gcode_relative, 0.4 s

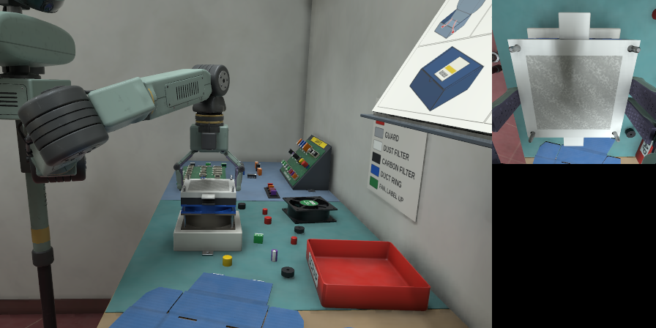R 568 -19 123, 1 0 -100, 100 1 1, 120. Base. Camera 592 -880 366, 7 98 -21, 100 -6 3

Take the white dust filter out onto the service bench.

G91 G1 X0.7 Y-0.6 Z2.6 A-0.1 B0.4 C-0.2 S110.0
M100 (base) -0.3 0.0 0.0
